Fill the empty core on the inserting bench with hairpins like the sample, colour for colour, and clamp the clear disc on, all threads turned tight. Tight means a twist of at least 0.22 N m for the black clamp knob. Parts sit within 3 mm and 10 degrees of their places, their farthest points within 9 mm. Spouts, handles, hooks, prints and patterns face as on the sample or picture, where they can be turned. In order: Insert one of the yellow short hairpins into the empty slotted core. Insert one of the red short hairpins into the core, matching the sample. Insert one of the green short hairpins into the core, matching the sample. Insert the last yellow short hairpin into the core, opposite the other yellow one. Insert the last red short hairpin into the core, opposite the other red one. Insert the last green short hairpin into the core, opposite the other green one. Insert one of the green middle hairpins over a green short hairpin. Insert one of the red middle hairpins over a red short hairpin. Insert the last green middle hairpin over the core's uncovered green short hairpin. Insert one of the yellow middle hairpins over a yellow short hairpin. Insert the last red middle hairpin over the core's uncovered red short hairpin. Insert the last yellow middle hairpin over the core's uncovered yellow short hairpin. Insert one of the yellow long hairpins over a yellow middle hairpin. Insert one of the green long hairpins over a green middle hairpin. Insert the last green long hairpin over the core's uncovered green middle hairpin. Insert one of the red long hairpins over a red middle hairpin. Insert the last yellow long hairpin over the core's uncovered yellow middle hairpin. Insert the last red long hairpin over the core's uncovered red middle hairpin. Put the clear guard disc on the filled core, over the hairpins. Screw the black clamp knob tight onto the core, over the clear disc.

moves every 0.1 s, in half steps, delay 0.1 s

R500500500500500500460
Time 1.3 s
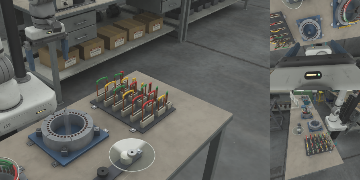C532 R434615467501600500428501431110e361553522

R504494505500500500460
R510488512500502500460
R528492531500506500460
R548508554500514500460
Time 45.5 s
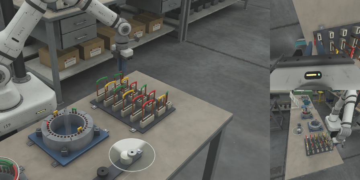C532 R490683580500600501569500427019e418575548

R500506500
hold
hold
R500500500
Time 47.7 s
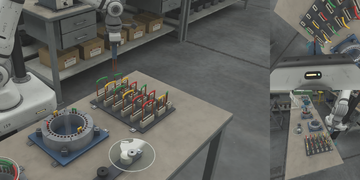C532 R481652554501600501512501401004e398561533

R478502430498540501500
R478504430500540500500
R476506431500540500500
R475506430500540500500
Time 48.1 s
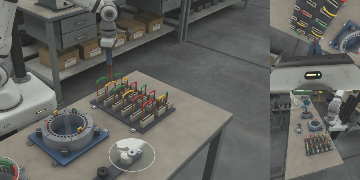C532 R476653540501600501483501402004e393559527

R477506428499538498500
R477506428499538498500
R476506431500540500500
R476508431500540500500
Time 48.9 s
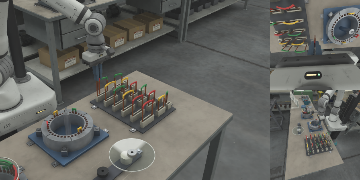C532 R467656513501600501435501424004e384556520

R477510428500540500500
R476514431500540500500
R476518431500538500500
R478522433500536500500
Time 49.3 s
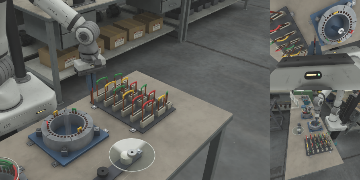C532 R462659497502600501414502449004e383556517

R480528436498532501500
R484530453498522501500
R491528474
R495516491500504500500
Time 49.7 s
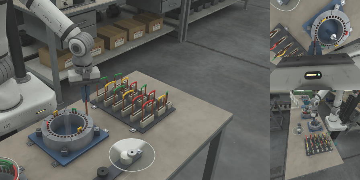C532 R458665485501600501406501467004e385557513

R497506497
hold
hold
R500510500
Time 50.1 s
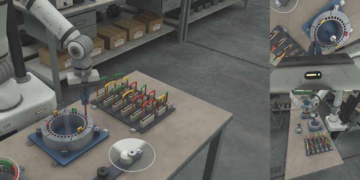C532 R458666485501600501405501468004e385557513

R500520500
R500524500500498500500
R502522499
R500520500
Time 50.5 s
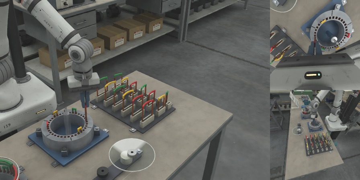C532 R458670484501600501406501467004e387557512

R500522500
R500528500
R500538500
R500550500
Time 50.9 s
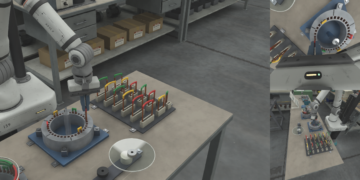C532 R458675485501600501406501467004e390558511

R500554500
R500550500
R500538500
R500522500
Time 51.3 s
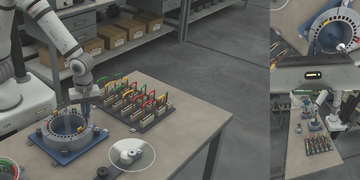C532 R458684484501600501406501467004e395560509

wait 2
R500508500
R500506500500500500515
hold
R500504500
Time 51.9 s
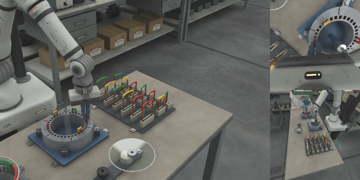C532 R458684484502600500406502467005e396561508

hold
R500496500
R500486500
R504472502500502500500
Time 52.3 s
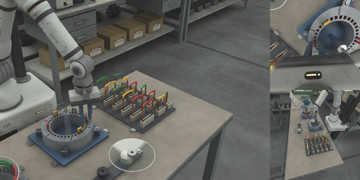C532 R458685484502600500406502467019e396561508

R519450510500506500500
R540436524500512500500
R565444540500518500500
R582460551500522500500
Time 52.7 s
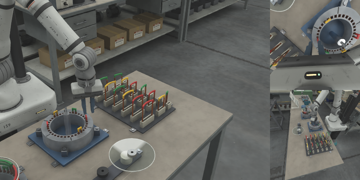C532 R462676487502600500404502471019e393559511

R593476555501524502500
R597488557501526502500
R597496557502526499500
R596500558502524499500
